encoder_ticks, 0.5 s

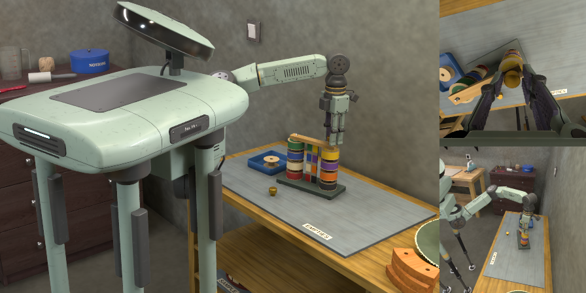R joints -32 115 81 82 66 101 -27, 750 -124 206, 0 0 -100, -47 -88 0, 34. Torso joints 617. Base. Camera -832 -916 866, 73 58 -37, 62 -79 0
1683,3351,2975,2986,2802,3195,1745,34,617,0,0,2048

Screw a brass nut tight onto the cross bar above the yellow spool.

1683,3351,2975,2986,2801,3195,1744,16,617,0,0,2048
